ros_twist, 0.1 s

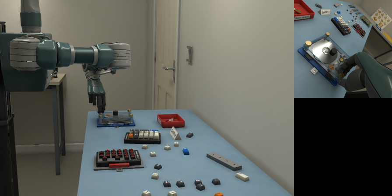R 306 154 903, 1 -1 -100, 19 -98 2, 7, tips 14 36 124, 24 58 126, 6 59 126, -10 40 58, -21 40 52. Base. Camera 294 -1286 1246, 15 97 -20, 99 -16 1

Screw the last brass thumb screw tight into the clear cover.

twist: {linear: {x: 0.000, y: 0.000, z: 0.000}, angular: {x: 0.00, y: -0.01, z: -1.95}}
gripper: {position: 0.000}
thumb: {thumb_x: 0.000, thumb_y: 0.000, thumb_z: 0.000}
index: {index_x: 0.000, index_y: 0.000, index_z: 0.000}
middle: {middle_x: 0.000, middle_y: 0.000, middle_z: 0.000}
ring: {ring_x: 0.000, ring_y: 0.000, ring_z: 0.000}
little: {little_x: 0.000, little_y: 0.000, little_z: 0.000}
cmd_vel: {linear: {x: 0.000, y: 0.000}, angular: {z: 0.00}}
